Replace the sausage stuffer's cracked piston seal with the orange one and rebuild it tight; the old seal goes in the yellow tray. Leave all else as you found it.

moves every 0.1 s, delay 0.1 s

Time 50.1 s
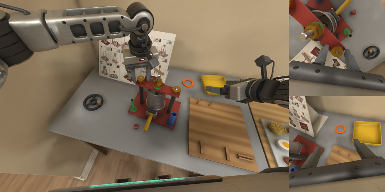C555 R574590329476566571595500531090e629526238 L495586330500600500401500488044e429528301 E496554

L500500500500560501500
L500500500500556501460
L500500500500536501460
L500500500500513500467
hold
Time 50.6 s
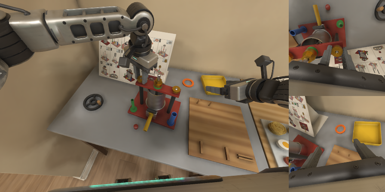C555 R574590329477566571595500531090e629526238 L495586330500600500427500569029e429528301 E496554

L500500500500496500500
L500500500500475500500e501496500
L500500500500453500500
L500500500500442500500
L500500500500440499500
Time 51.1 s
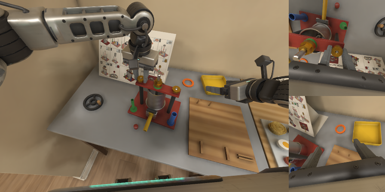C555 R574590329476566571595500531090e629526238 L495585331500600500404500529029e430527301 E496554

L500500500500439499500
L500500500500439500500
L501501500500440499500
L501501500500440499500
L501501500500439500500
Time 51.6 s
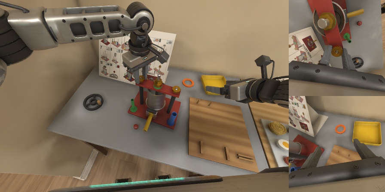C555 R574590329477566571595500531090e629526238 L495585331500600500440500420029e430527301 E496554

L501501500501439500500
L501501500501439499500
L501501500501440499500
L501501500501440499500
L501501501501440500500
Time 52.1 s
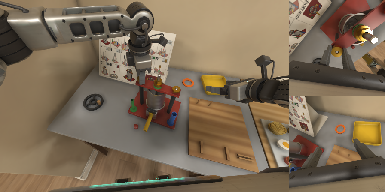C555 R574590329477566571595500531090e629526238 L495585330500600500536500407029e430527301 E496554

L501501501500439500500e501496500
L501501501501439500500
L501501501501439500500
L501501501501440499500
L500501501501440500500
